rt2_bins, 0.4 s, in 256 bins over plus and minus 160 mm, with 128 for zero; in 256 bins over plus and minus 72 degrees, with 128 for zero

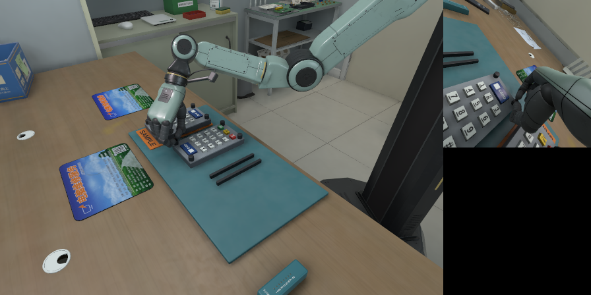R 749 53 40, 0 0 -100, 55 83 0, 0, tips 22 42 128, 25 69 131, 8 53 86, -13 48 76. Base. Camera 656 705 522, -6 -78 -62, -100 9 -2

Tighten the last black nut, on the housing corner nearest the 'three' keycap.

0 127 127 128 127 128 72 255 128 131 127 127 126 127 128 128 124 128 129 125 128 128 128
